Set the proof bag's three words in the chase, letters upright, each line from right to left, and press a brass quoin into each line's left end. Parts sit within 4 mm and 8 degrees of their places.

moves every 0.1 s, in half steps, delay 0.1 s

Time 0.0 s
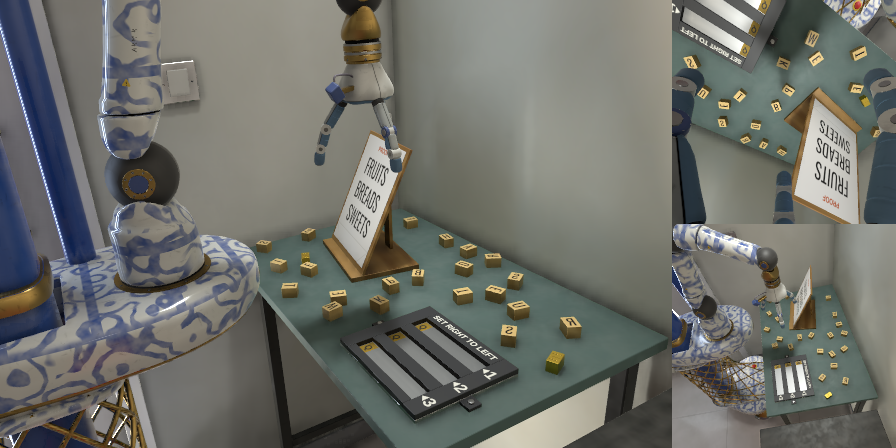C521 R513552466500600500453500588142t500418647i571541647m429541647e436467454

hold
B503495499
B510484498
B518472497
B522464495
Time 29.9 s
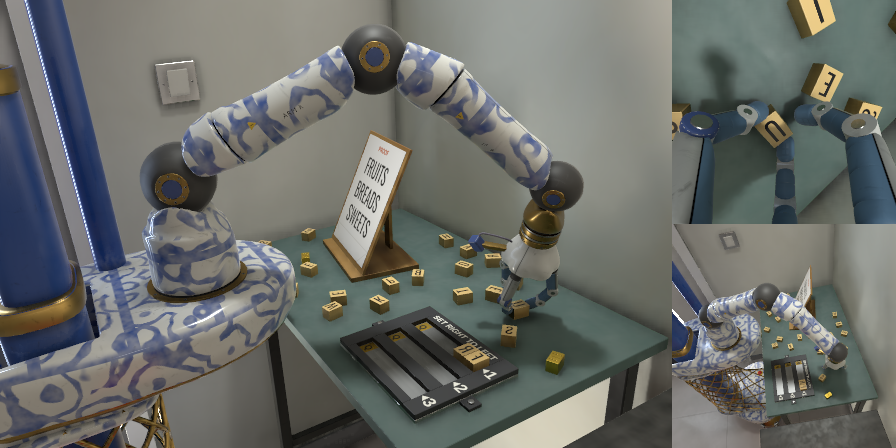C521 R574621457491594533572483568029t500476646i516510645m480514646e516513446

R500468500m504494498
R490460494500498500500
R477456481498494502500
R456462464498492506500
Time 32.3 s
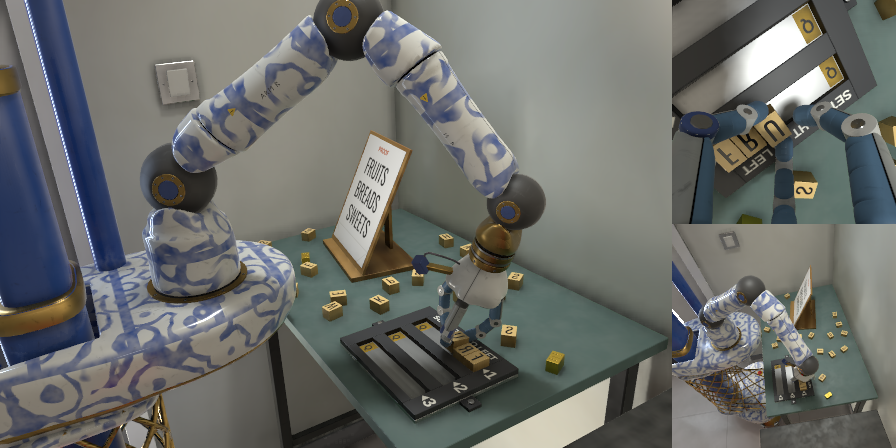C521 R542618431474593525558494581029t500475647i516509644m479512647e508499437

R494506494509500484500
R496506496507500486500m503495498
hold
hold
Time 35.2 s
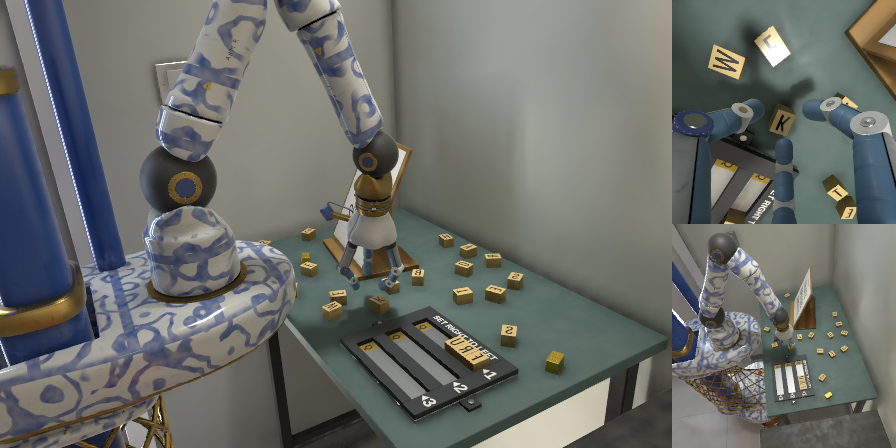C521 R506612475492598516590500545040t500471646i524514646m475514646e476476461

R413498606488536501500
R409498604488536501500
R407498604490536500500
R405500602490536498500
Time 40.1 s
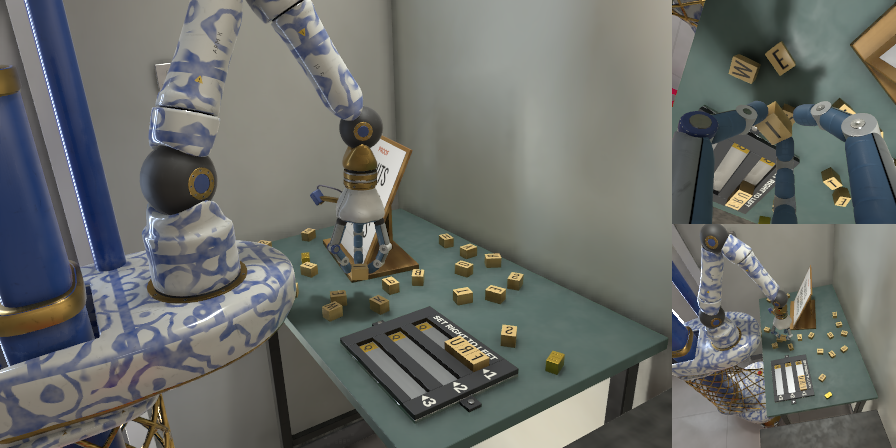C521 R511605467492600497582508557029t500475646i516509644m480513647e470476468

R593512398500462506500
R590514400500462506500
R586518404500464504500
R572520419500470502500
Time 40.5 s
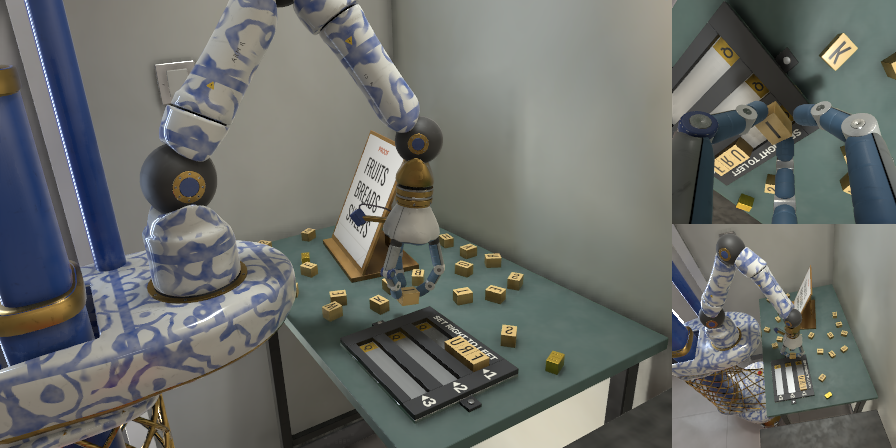C521 R530608446488599495563511577029t500475646i516509644m480513647e488483461

R557520438500478502500
R536514464500486500500
R517508483500494500500
R506504494
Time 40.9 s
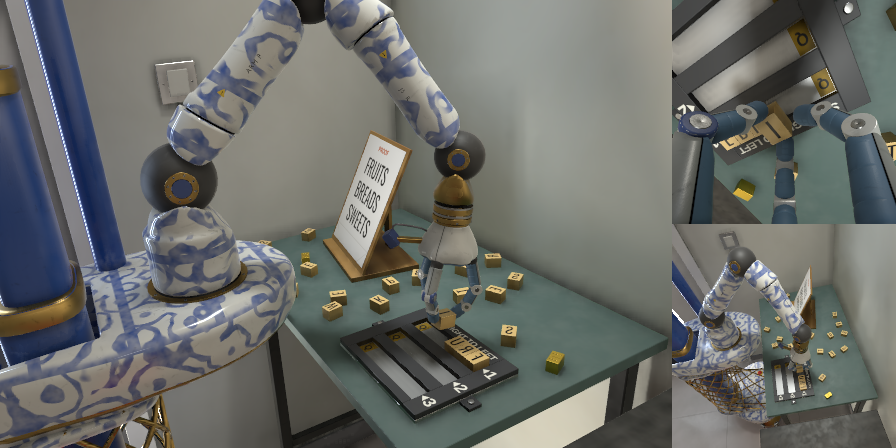C521 R538611437487599494554512584029t500475646i516509644m480513647e495488456

hold
hold
hold
R500516500496504498500
R500532500494508498500
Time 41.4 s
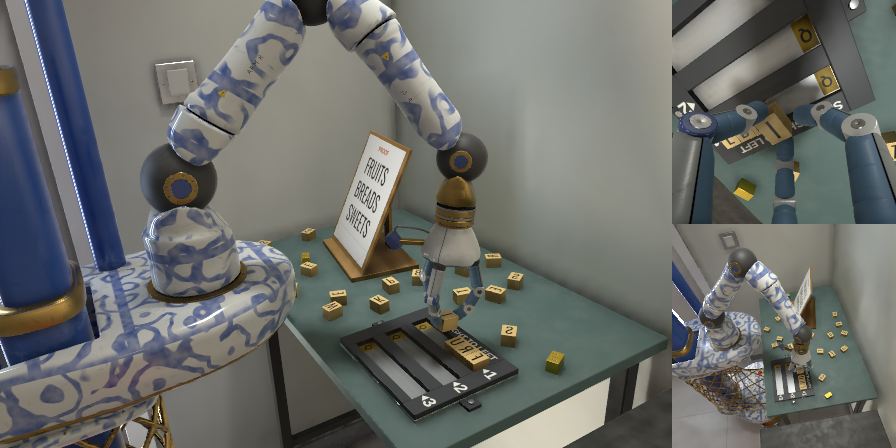C521 R538612436487599494554512583029t500475646i516509644m480513647e496488457

R500532502496506498500
R500522502e512514509
R502512500502500498500e506508504
R504506502502500496500e502502498
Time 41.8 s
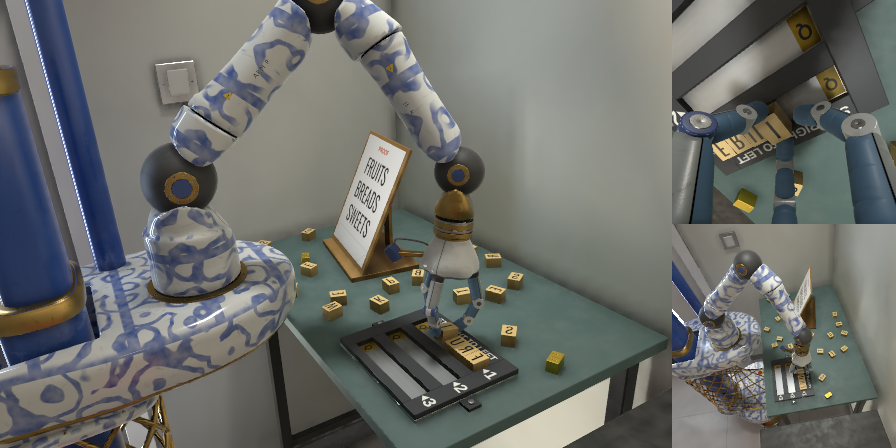C521 R538618437488599492557513581029t500475646i516509644m480513647e499492459

R500506498504500490500
R496508496507500484500
R496508494509500484500
R496506496509500486500
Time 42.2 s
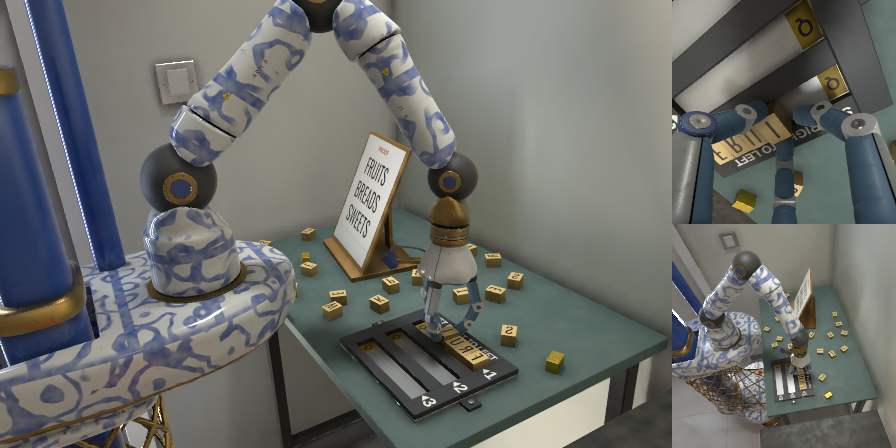C521 R539620436496600496558505581029t500475646i516509644m480512647e498489454

hold
hold
hold
hold
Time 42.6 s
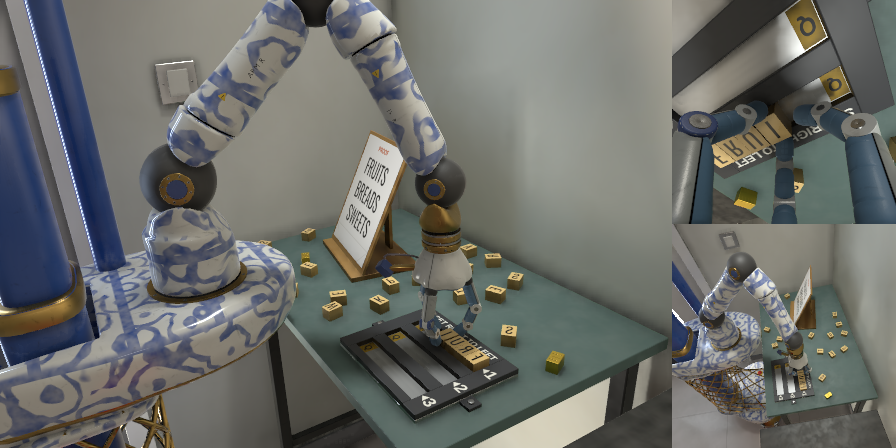C521 R538620436501600499558500581029t500475646i516509644m480512647e497488451

Rt500504499m502495499
Rt500501500m501498500
Rt500499500m499500500
Rt500499500i501501500m499501500
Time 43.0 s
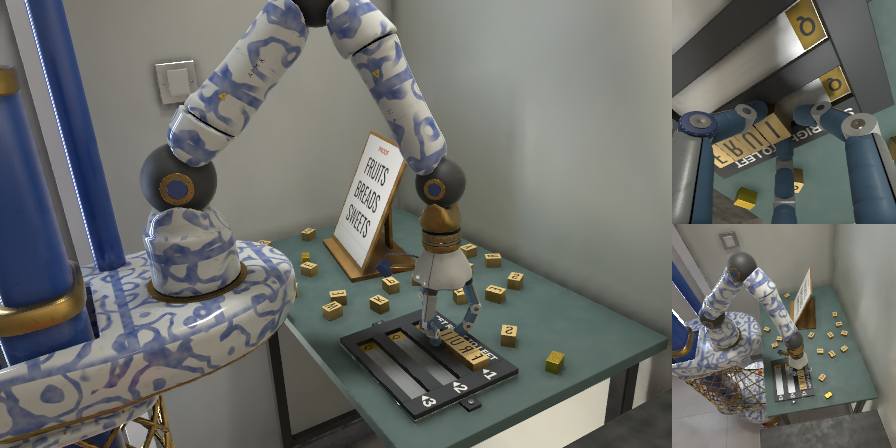C521 R538620436501600499558500581030t500474647i516509644m479513647e497488451

Rt500498499i502501500m499501499
Rt500498499i503502500m498501499
Rt500496500i504502500m497502500
Rt500498500i505503501m496502500
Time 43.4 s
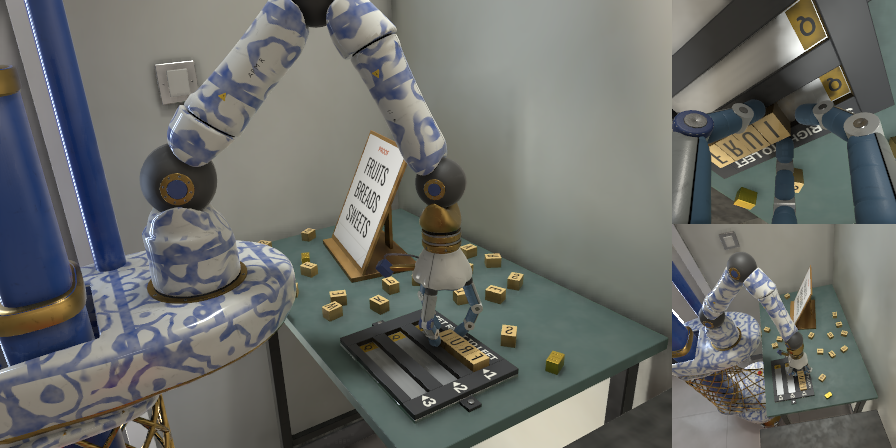C521 R538620436501600499558500581036t500471646i519511644m477514646e497488451

Ri506503501m497501500
R500494500i505503501
R500486500i504502501
R502478504500496500500i502502501
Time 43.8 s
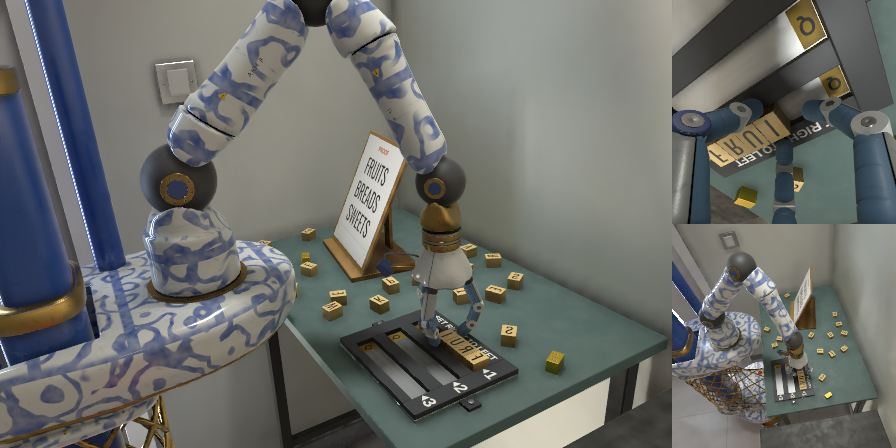C521 R538619436501600499558500581043t500470646i525514646m474515646e496488452

R506472510500492500500
R515466529500480500500
R524466545500464502500
R533474565500448502500i501500500
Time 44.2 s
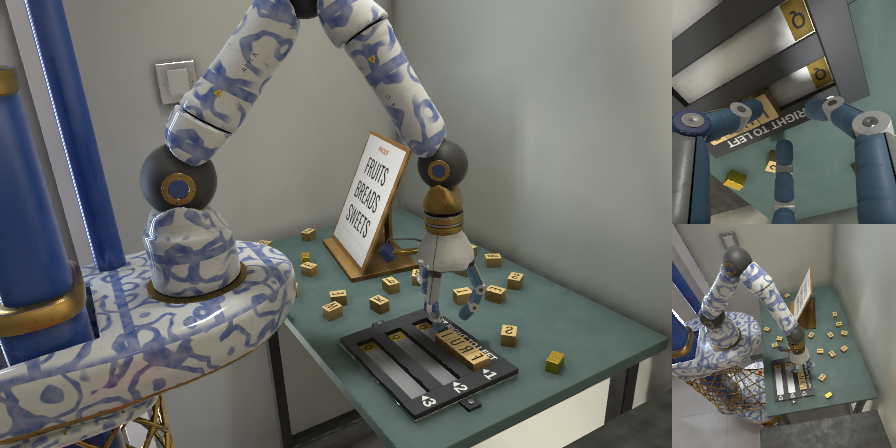C521 R541612442501600499545501589043t500470646i525515646m474515646e493485454

R543484580500440502500
R546496586500436500500
R544506584502436500500
R537514572502444500500
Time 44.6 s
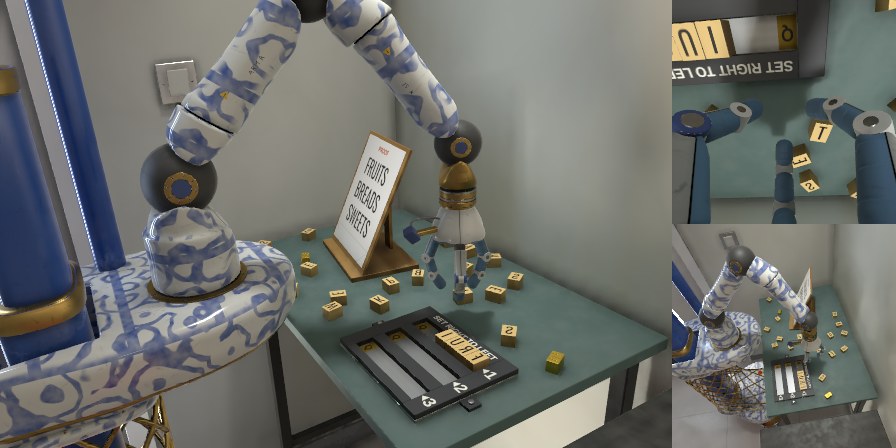C521 R550611459500600499500501600044t500470646i526515646m474515646e495488459

R530516555502456500500e521526521
R519514535502474500500e513518515
R507508516500488500500
R502504504500496498500
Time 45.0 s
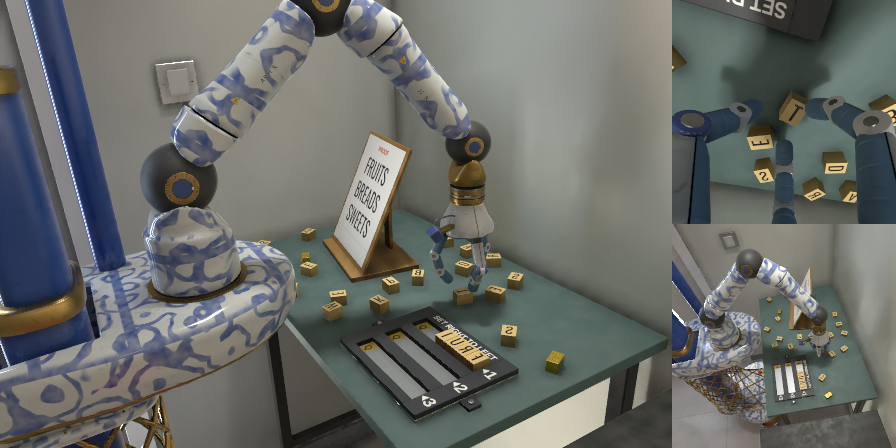C521 R555614467499600500478500598044t500470646i526515646m474515646e499492462

hold
hold
hold
R500508500
R498518498
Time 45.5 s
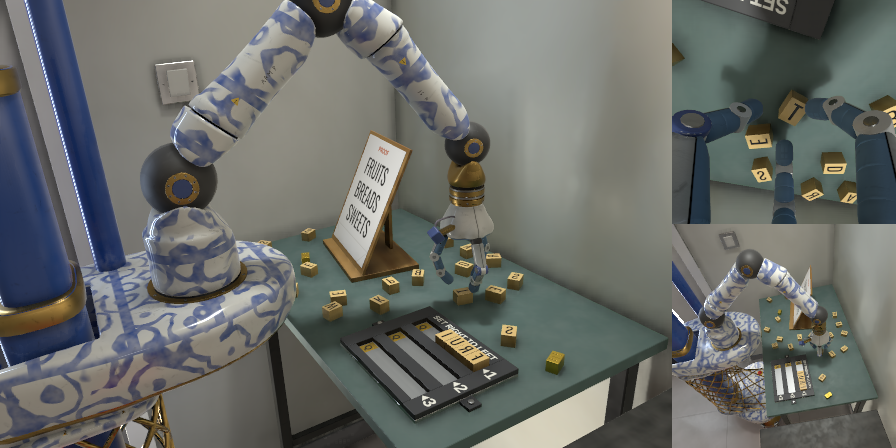C521 R555614468500600500478500597044t500470646i526515646m474515646e499492462

R500528498
R500530500
R500526500
R500518500500502500500
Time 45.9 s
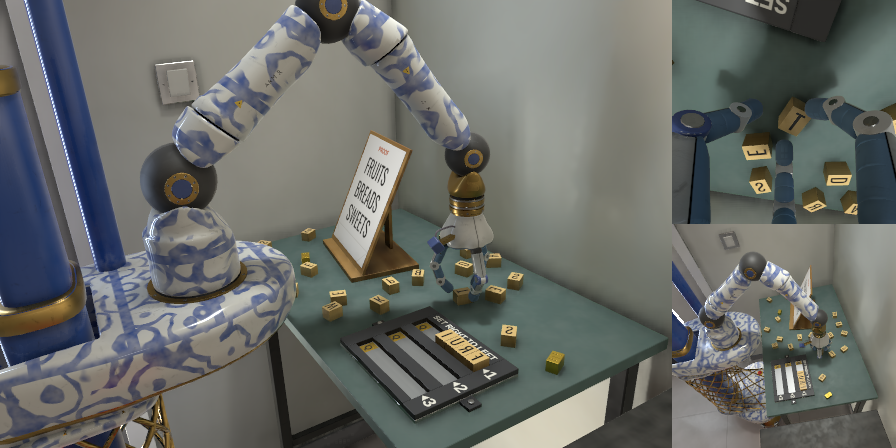C521 R555619467500600500478500597044t500470646i526515646m474515646e501495462

R500510500
hold
hold
hold
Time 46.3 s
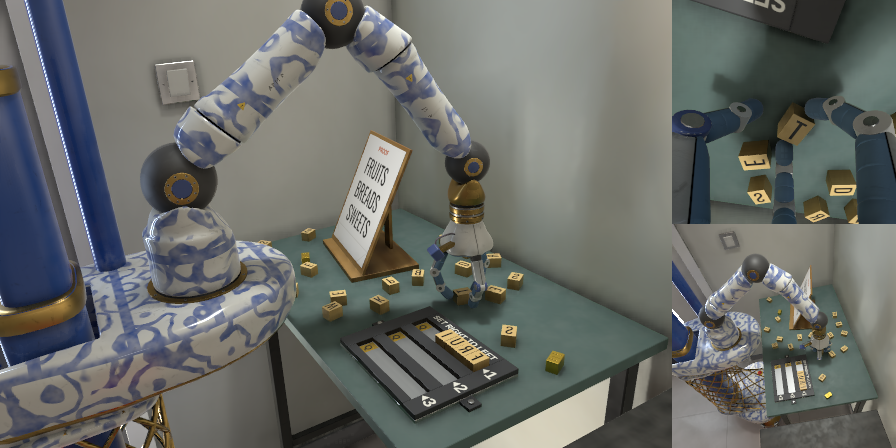C521 R555622467500600500478500598044t500470646i526515646m474515646e503497462

Rt500504500i496498500m504497500
hold
hold
Rt500504500i496498500m504498500
Ri496498500m504498500
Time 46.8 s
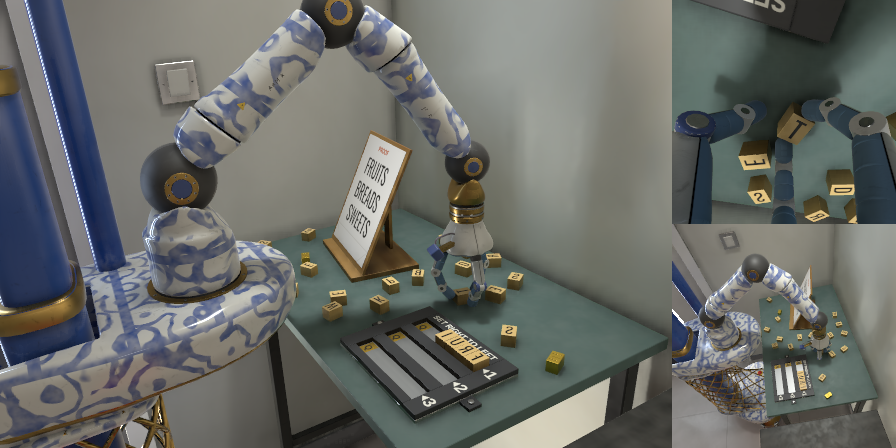C521 R555622467500600500478500598037t500474646i523513646m477513646e503497462

Rt500504500i501500500m500501500
Rt500504501i501501500
Rt500504501m500501500
Rt500504500
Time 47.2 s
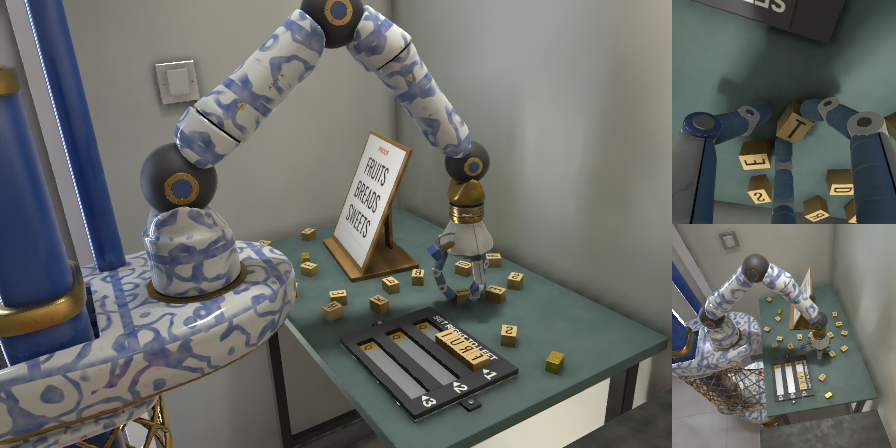C521 R555622467500600500478500598033t500478646i523513647m477513647e503497462

Rt500506500
Rt500506500
Rt500505500
Rt500505500
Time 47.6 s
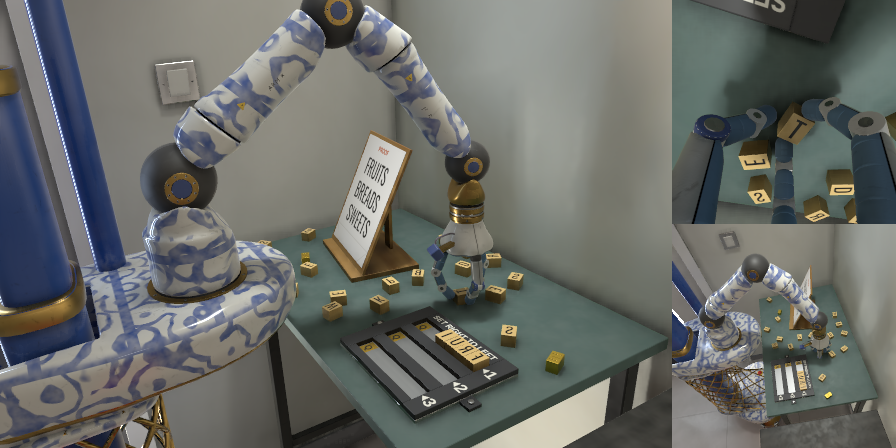C521 R555622467500600500478500598029t500486647i524513647m477513647e503497462

Rt500505500
Rt500505500
Rt500505500
Rt500502499i499499499m502499499
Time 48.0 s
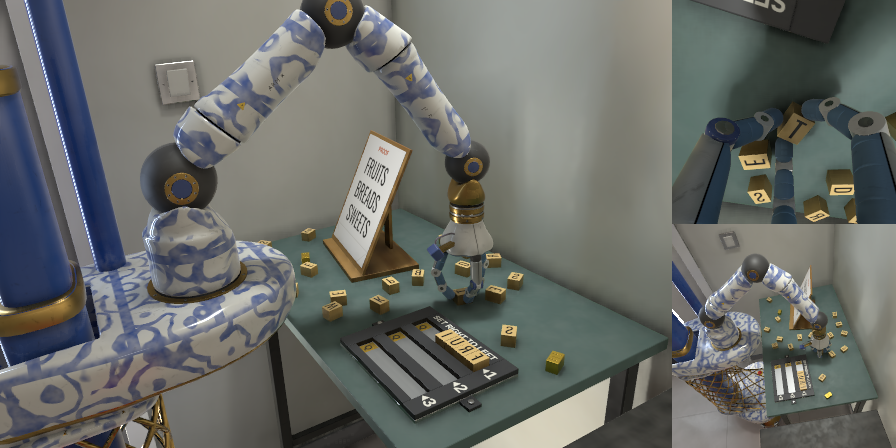C521 R555622467500600500478500598025t500492647i524513647m477513647e503497462

Rt500503498i494497498m506496498
Rm507496498
Rt500503498i494497498
R500496500m506498498
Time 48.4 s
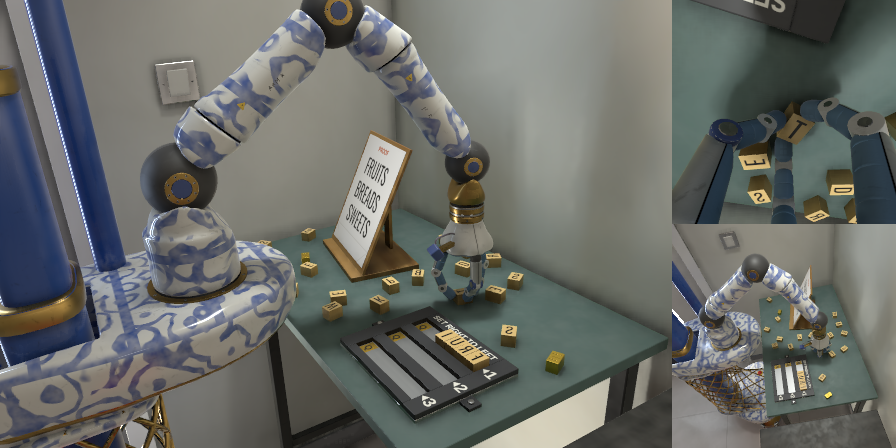C521 R555622467500600500478500598021t500494646i522512646m479511647e503497462

R500488500
R498476498t500502499
R498464498
R498458498500506500500
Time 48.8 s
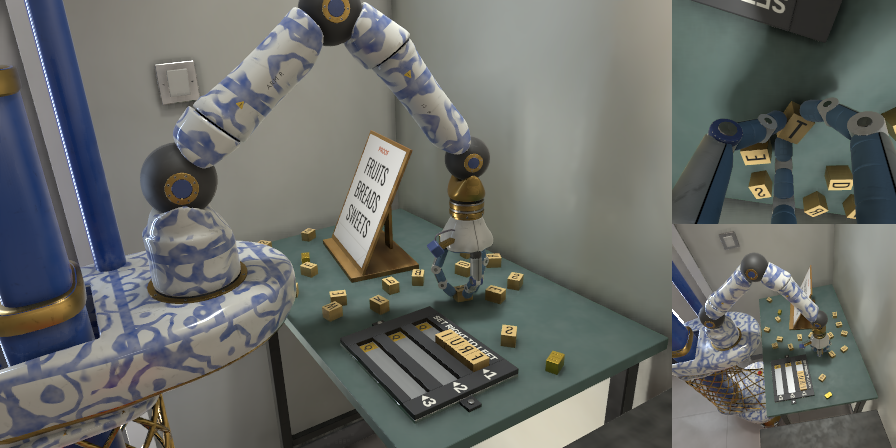C521 R555618467500600500478500598021t500494645i522512646m479512647e500494462

R496458496500516502500
R494464492500532502500
R489476485498550502500
R485486479498566502500
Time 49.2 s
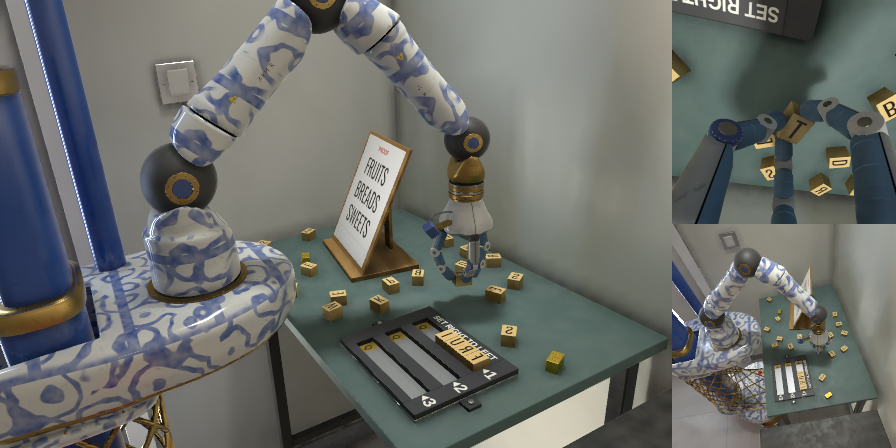C521 R554610466500600500496500600021t500494645i522512646m479512647e496490462

R483492477498574504500
R481494475498578504500
R483496477496578502500e489498524
R481498477494580502500
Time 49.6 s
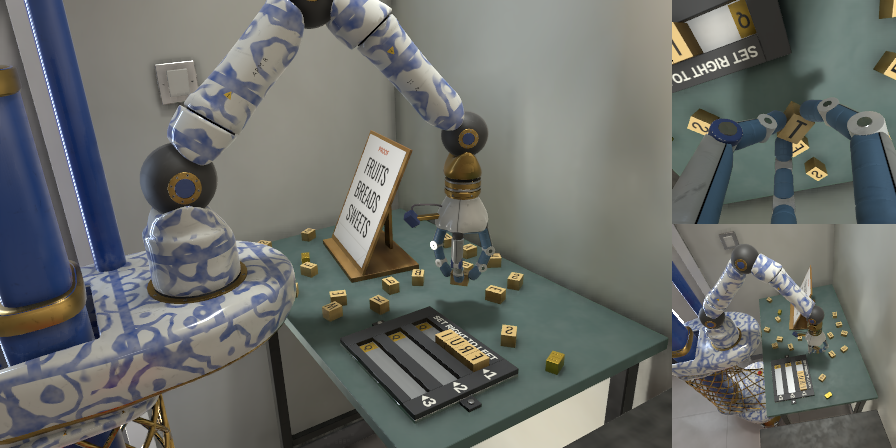C521 R550609461497600499548502587021t500494645i522512646m479512647e493489465

R481500477494580504500
R483498475494578502500
R483498475494578502500
R481500477494580502500
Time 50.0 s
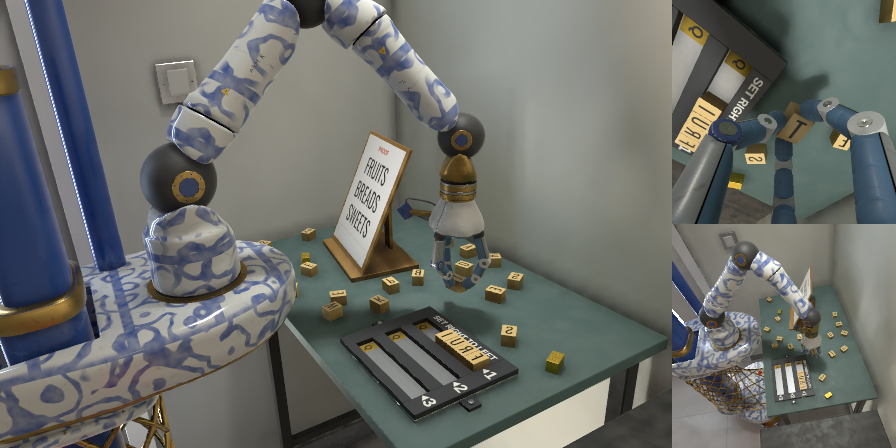C521 R546608456495600497585506552021t500494645i522512646m479512647e492489468

R481500477492580502500
R481500477492578500500e495508526
R481502477492578500500
R481502475492580500500
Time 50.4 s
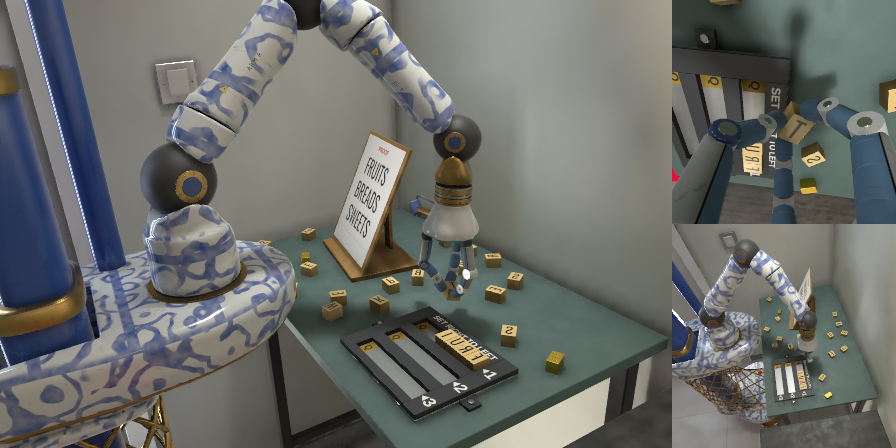C521 R542608452492600496600508496021t500494645i522512646m479512647e491490472

R483502475490580500500
R483504477490578500500
R481506477490576502500
R483508479490568500500
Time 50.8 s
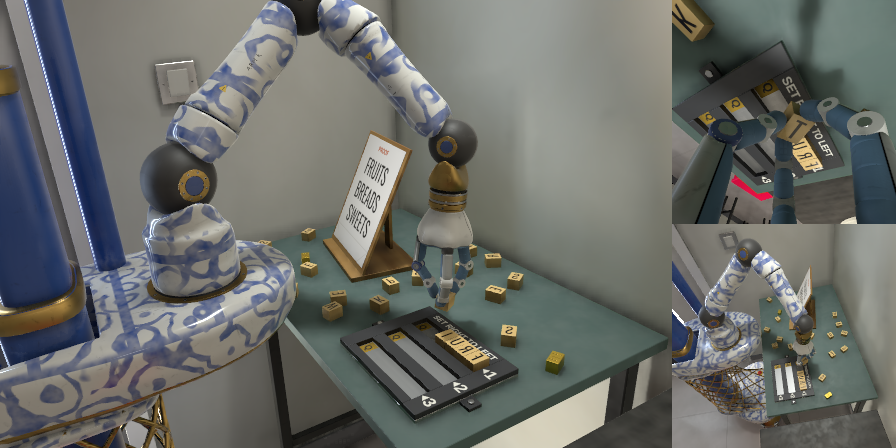C521 R538609446489599495576505435021t500494645i522512646m479512647e491493478

R489510483492554500500
R492508490494538500500e505516516
R494506492496522500500e503512512
R496504496e502506504
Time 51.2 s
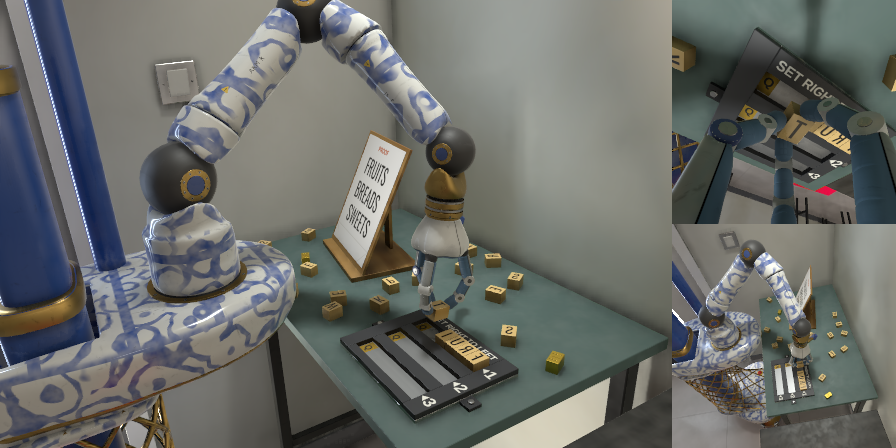C521 R536611443488599494550501413021t500494645i522512646m479512647e492495480

R498502500500502500500e502502500
hold
Rt500501500i494497498
hold
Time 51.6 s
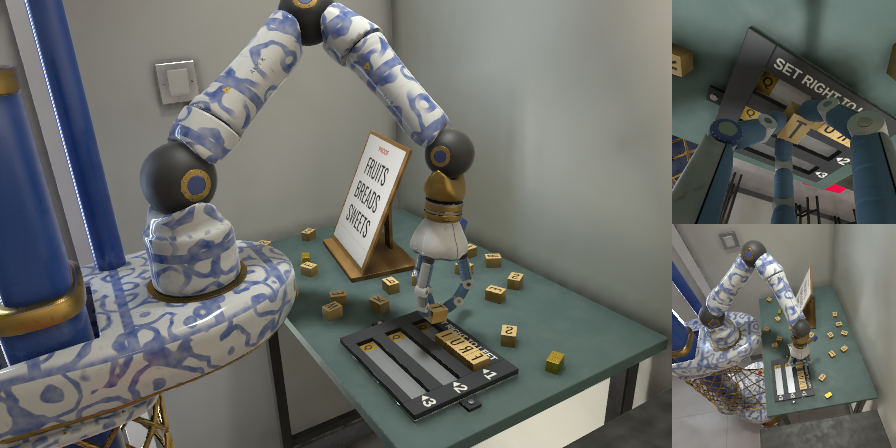C521 R535611442487599494546500411021t500494645i522512646m479512647e492496481

R502508498498500498500
R502524494496504498500
R502532494496504498500t500502499
R502528496
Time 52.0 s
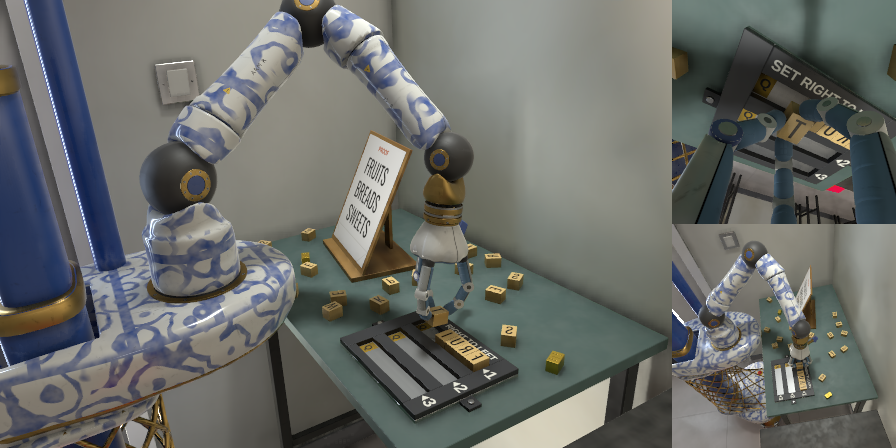C521 R535615442488599492544498410021t500493646i522511646m479512647e494498481

R502518500
R504508502500500498500i494498498
R502504500502500492500
R496508496507500486500m506497497
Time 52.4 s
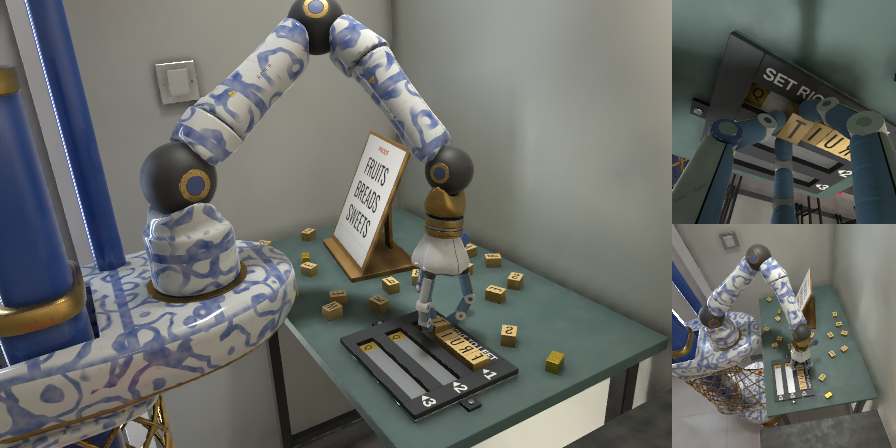C521 R536618442490599492544497410021t500493646i522511646m479512647e495499481

R496508496509500484500t500501499i496499499m505498498
R496508496509500486500
R498504496507500488500
hold
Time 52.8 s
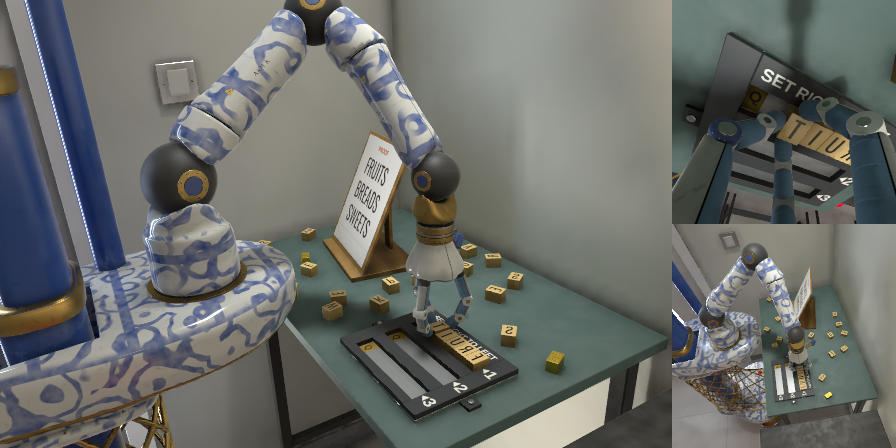C521 R535620441499600497544498410021t500493646i522511646m479511646e495495476

hold
hold
Rt500501500i498500499m503499499
Rt500499500i500499500m501500500
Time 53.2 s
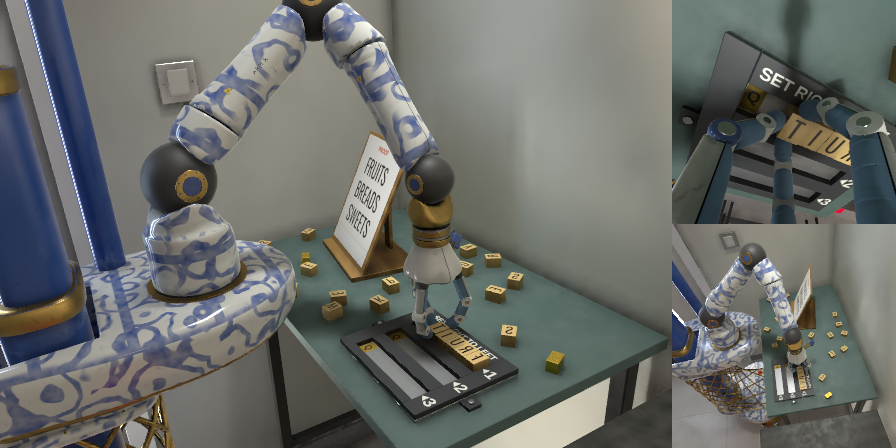C521 R536620441501600498544498410021t500493646i522511646m479511646e495494474

Ri501500500m499501500
Rt500498500i501501500m498501500
Rt500498500i502502500m498501500
Rt500497500i503502500m498501500
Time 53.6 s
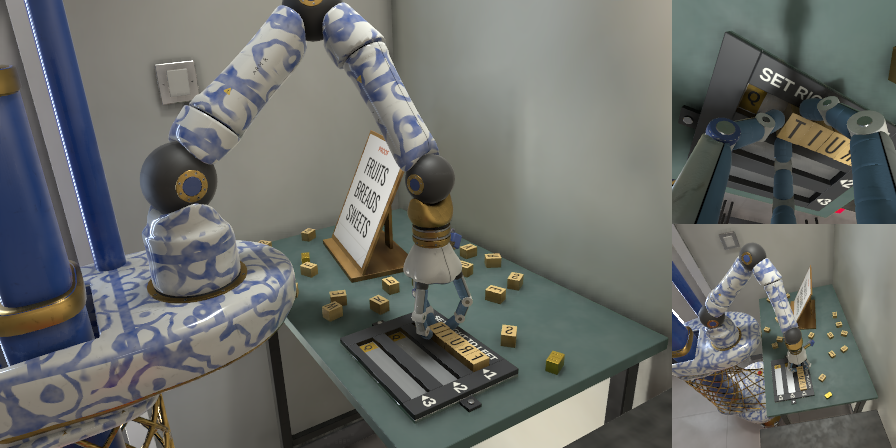C521 R536620441501600498544498410025t500491646i524512646m477512646e495494474

R498500500t500487500i507505500m493504500
Rt500480501i508506500m492505500
R500500500i505504500m494504500
Ri501502500m499502500
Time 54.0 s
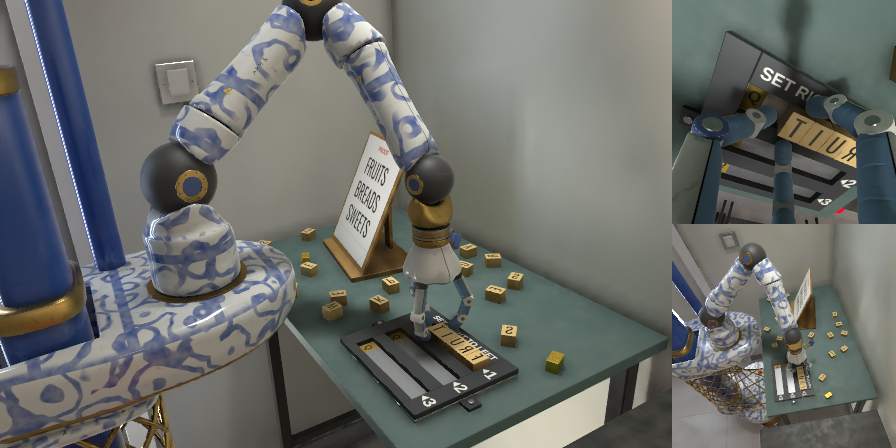C521 R535620441501600498544498410046t500476647i530517646m471516647e495494474

Ri498499500m502500500
Ri497498500m503499500
R500496500i496498500m504498500
R500490500
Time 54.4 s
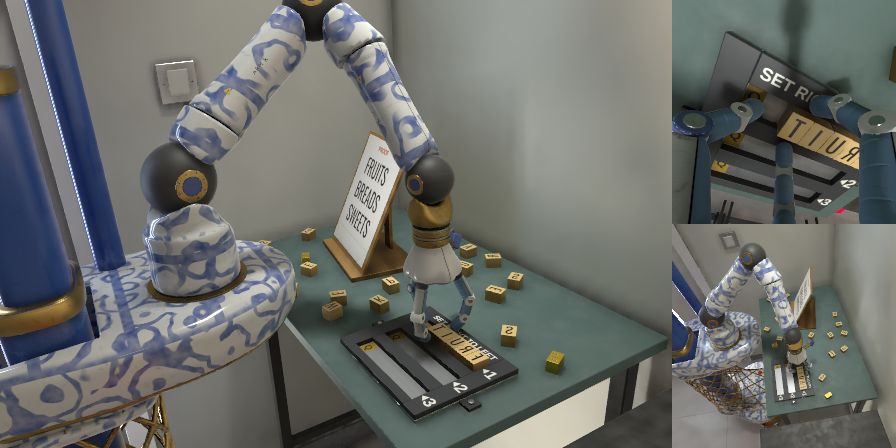C521 R535620441501600498544498410048t500470647i529517646m472517647e495494474

R500484502500498500500
R502476504500494500500i499499500
R510470508500484502500
R519468517500470502500
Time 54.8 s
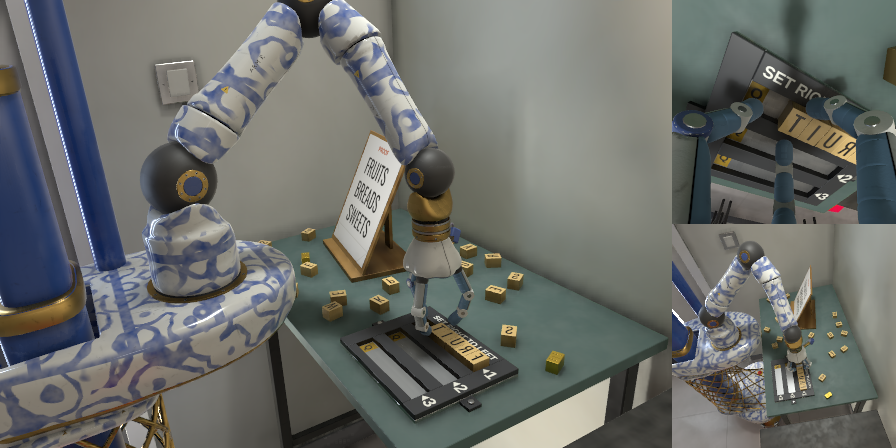C521 R536616441501600498547498412044t500470647i527515646m474515647e492491474

R529470525500452502500
R537478534500438500500e494498506
R542486540500428500500
R544492544500424502500
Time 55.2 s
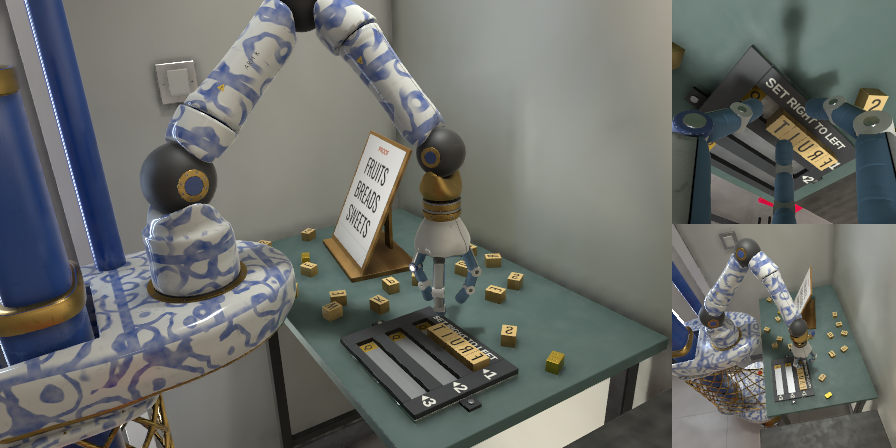C521 R542611447501600499576498435044t500470647i527515646m474515647e491491475

R544494542500424502500
R544494542500424500500
R544496544500422500500
R544498542500422500500
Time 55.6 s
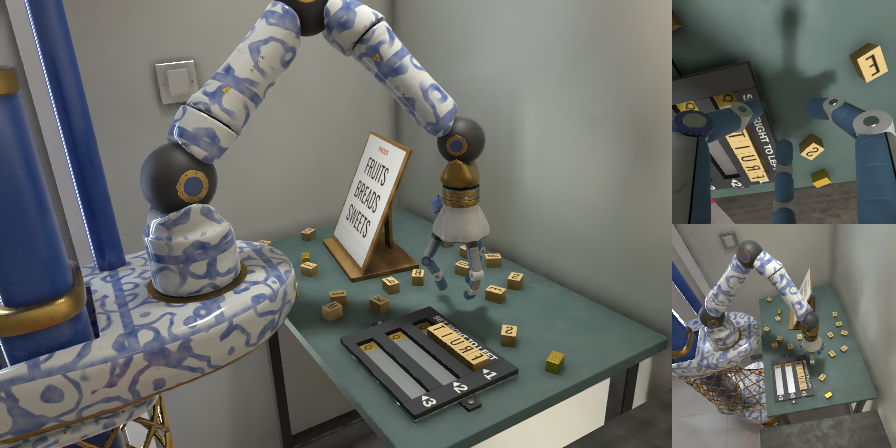C521 R552609457501600499599499487044t500470647i527515646m474515647e494493474

R544500542500424500500
R546500542502424500500
R544500544502424502500
R544502542500424500500e524526501
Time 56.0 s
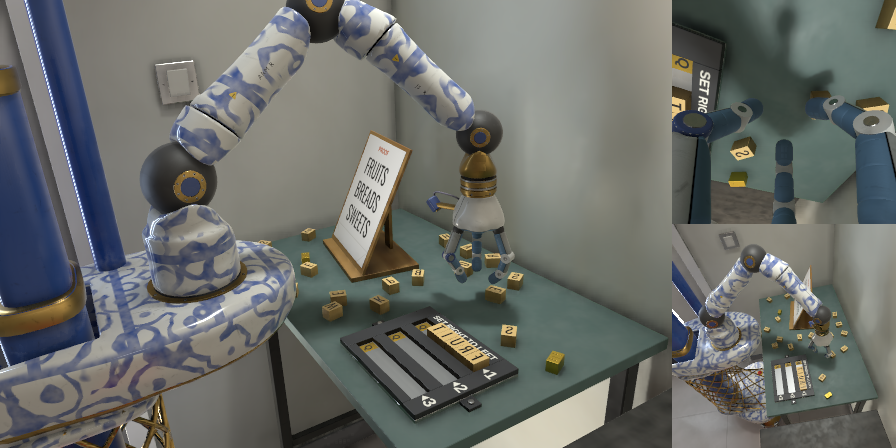C521 R560609465501600499593500537044t500470647i527515646m474515647e497495473

R544504542500424500500
R544506544502424500500
R544506542502424500500
R542508540502426500500
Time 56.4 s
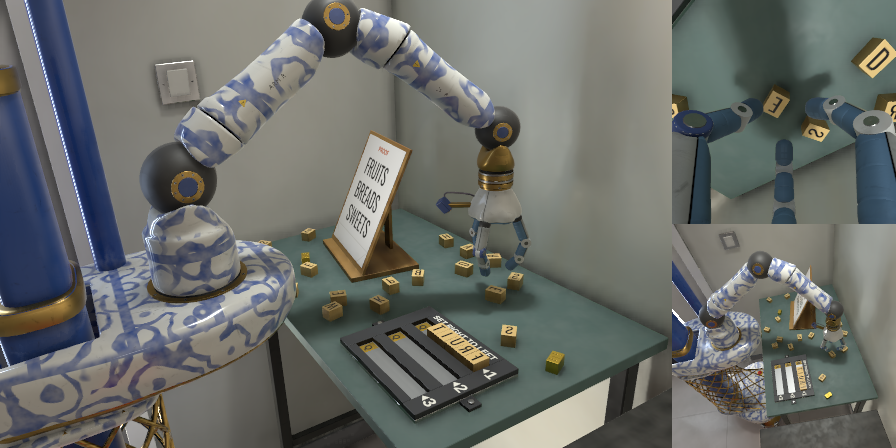C521 R571610475500600500553500585044t500470647i527515646m474515647e504503472

R538512536500434500500
R531516529500446498500
R521514521502462498500
R511508513502480500500
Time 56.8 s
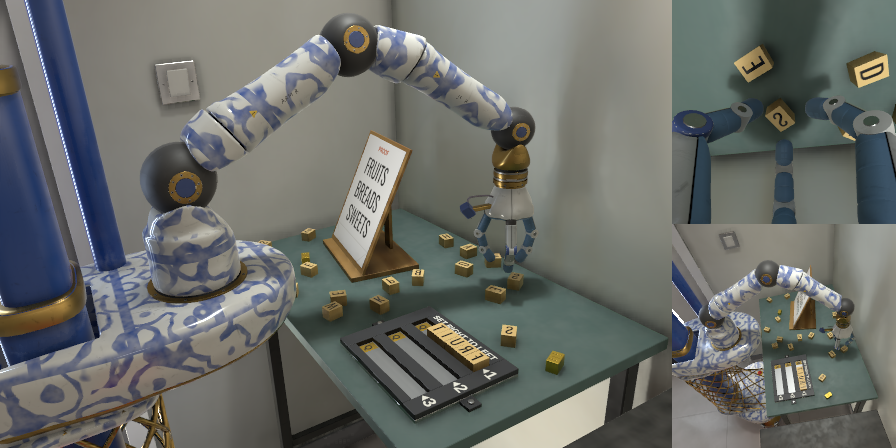C521 R578613482500600500510500599044t500470647i527515646m474515647e509510471

R506504504500492500500
hold
hold
hold
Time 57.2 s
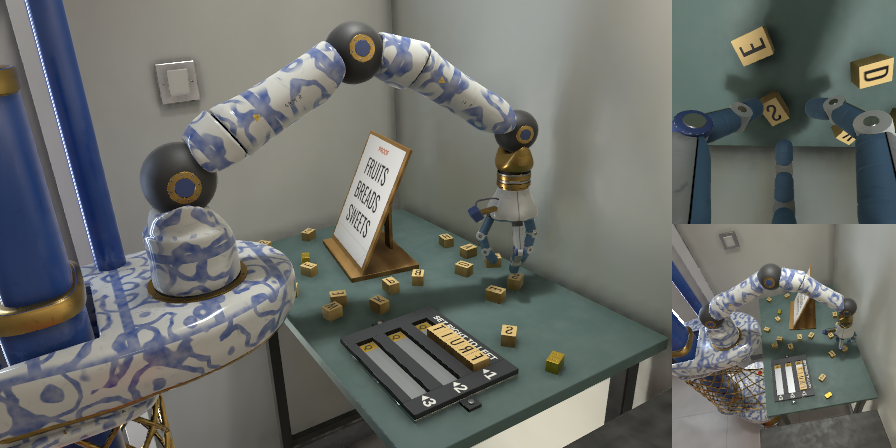C521 R580614483500600500504500600044t500470647i527515646m474515647e510512471

R500510500
R498520500
R500528500
R500530500
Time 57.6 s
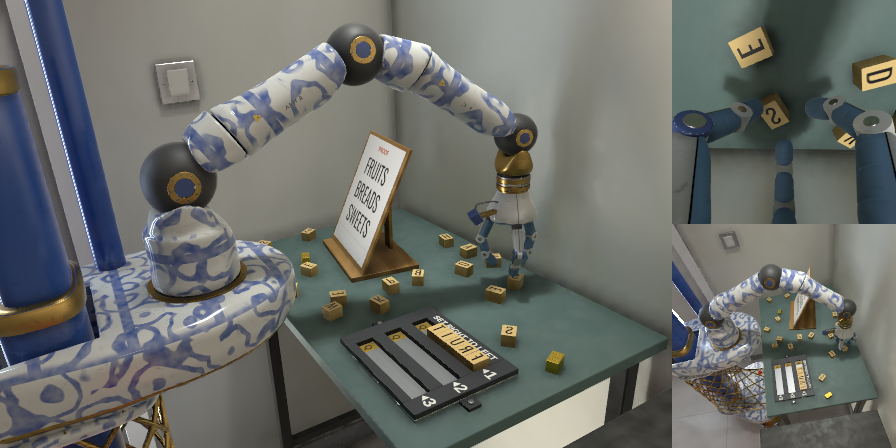C521 R579617483500600500504500600044t500470647i527515646m474515647e511513471

R500526500
R500520500
hold
hold
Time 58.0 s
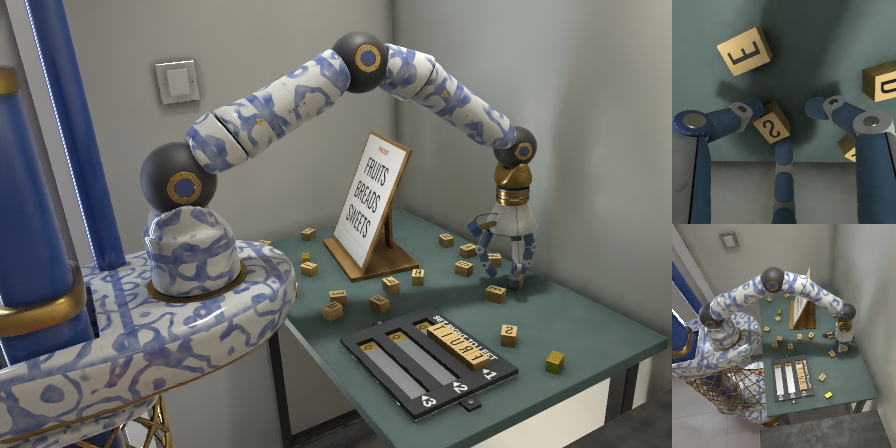C521 R579622483500600500504500600044t500470647i527515646m474515647e512516471

hold
Rt500504500i498499500m502498500
Rt500506500i493496500m504497500
Rt500506500i492496500
Rt500506500i496498500m504498500
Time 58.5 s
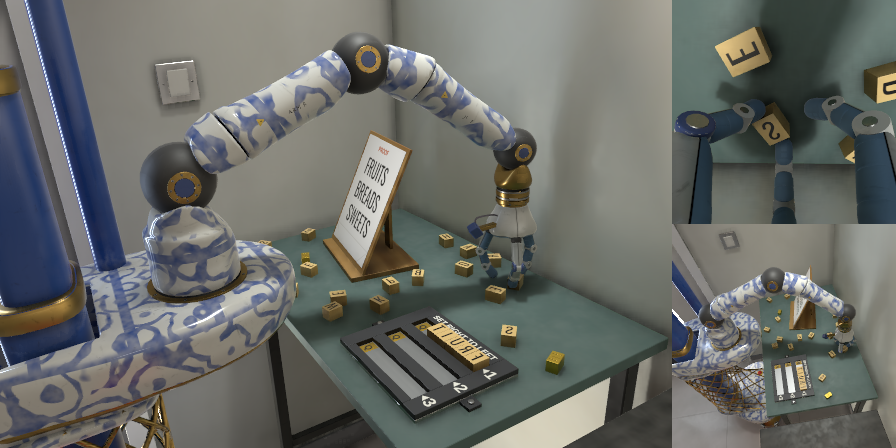C521 R579622483500600500504500600037t500474647i523513646m476514647e512516471

Rt500501500m501500500
Rt500504498i497498498m505497498
Rt500504498i496498498m506495497
R500492500t500506498i495497498m507494497
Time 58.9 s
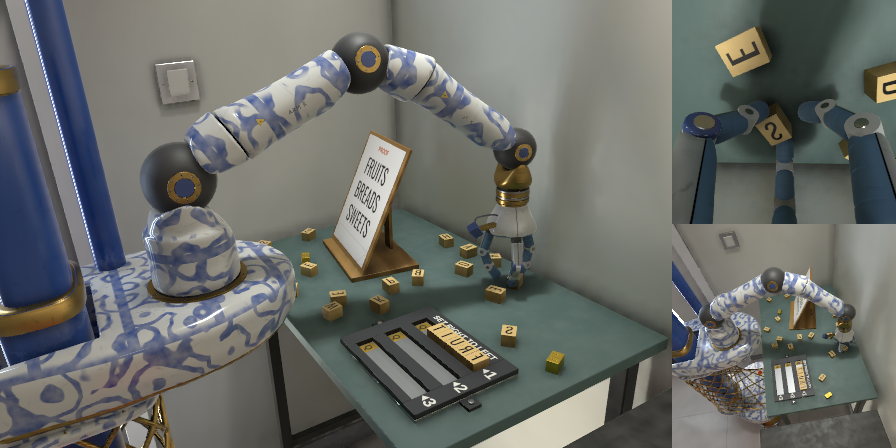C521 R579622483500600500504500600033t500476647i520511646m477514647e512516471

R500482498m506494498
R498470498m505494498
R496460498500502500500
R486456491500504500500
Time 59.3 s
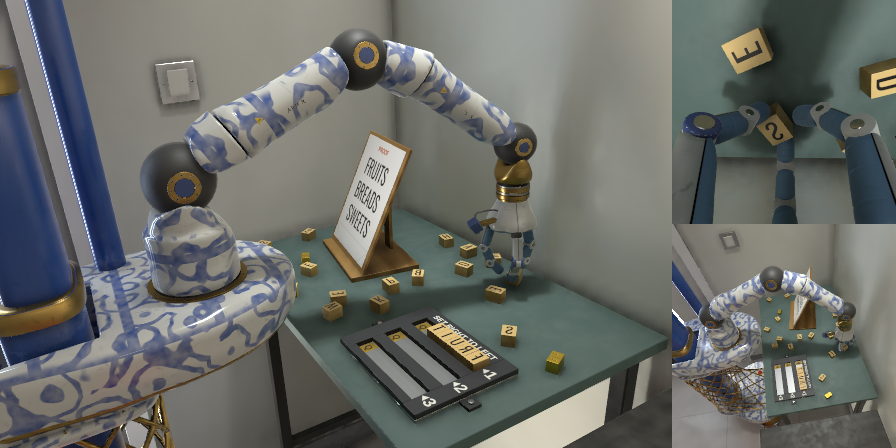C521 R579617483500600500504500600028t500477647i515509644m479514647e510512471

R473456479500508502500e474458499
R454464462498516504500
R434472449498522506500
R421482438496526508500
